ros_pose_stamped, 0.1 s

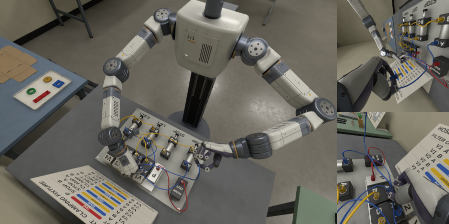R 651 -1 72, -25 25 -94, 65 76 3, 1, tips 15 34 124, 16 56 126, 7 45 63, -11 43 55, -22 42 51. L 574 221 256, 81 -24 -53, 28 96 0, 3, tips 18 -33 107, 18 -56 109, 7 -45 62, -10 -43 55, -22 -42 50. Base. Camera 814 210 897, -51 -26 -82, -50 87 3
right_pose: {position: {x: 0.6508, y: -0.0008, z: 0.0717}, orientation: {x: -0.336, y: -0.925, z: -0.075, w: 0.161}}
right_gripper: {position: 0.0015}
right_thumb: {thumb_x: 0.0152, thumb_y: 0.0340, thumb_z: 0.1237}
right_index: {index_x: 0.0164, index_y: 0.0561, index_z: 0.1257}
right_middle: {middle_x: 0.0067, middle_y: 0.0450, middle_z: 0.0626}
right_ring: {ring_x: -0.0105, ring_y: 0.0433, ring_z: 0.0555}
right_little: {little_x: -0.0221, little_y: 0.0421, little_z: 0.0510}
left_pose: {position: {x: 0.5745, y: 0.2215, z: 0.2564}, orientation: {x: 0.123, y: 0.867, z: -0.070, w: 0.478}}
left_gripper: {position: 0.0027}
left_thumb: {thumb_x: 0.0178, thumb_y: -0.0328, thumb_z: 0.1069}
left_index: {index_x: 0.0185, index_y: -0.0561, index_z: 0.1091}
left_middle: {middle_x: 0.0066, middle_y: -0.0448, middle_z: 0.0622}
left_ring: {ring_x: -0.0101, ring_y: -0.0433, ring_z: 0.0552}
left_little: {little_x: -0.0218, little_y: -0.0423, little_z: 0.0501}
base: {forward: 0.0000, left: 0.0000, turn_left: 0.000}

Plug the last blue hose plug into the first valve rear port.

right_pose: {position: {x: 0.6500, y: -0.0030, z: 0.0607}, orientation: {x: -0.336, y: -0.925, z: -0.071, w: 0.163}}
right_gripper: {position: 0.0000}
right_thumb: {thumb_x: 0.0179, thumb_y: 0.0629, thumb_z: 0.1108}
right_index: {index_x: 0.0224, index_y: 0.0266, index_z: 0.1106}
right_middle: {middle_x: 0.0067, middle_y: 0.0449, middle_z: 0.0625}
right_ring: {ring_x: -0.0108, ring_y: 0.0436, ring_z: 0.0552}
right_little: {little_x: -0.0216, little_y: 0.0419, little_z: 0.0512}
left_pose: {position: {x: 0.5755, y: 0.2214, z: 0.2560}, orientation: {x: 0.123, y: 0.867, z: -0.070, w: 0.478}}
left_gripper: {position: 0.0000}
left_thumb: {thumb_x: 0.0169, thumb_y: -0.0369, thumb_z: 0.1029}
left_index: {index_x: 0.0206, index_y: -0.0450, index_z: 0.1021}
left_ring: {ring_x: -0.0103, ring_y: -0.0435, ring_z: 0.0550}
left_little: {little_x: -0.0215, little_y: -0.0415, little_z: 0.0506}
base: {forward: 0.0000, left: 0.0001, turn_left: 0.000}
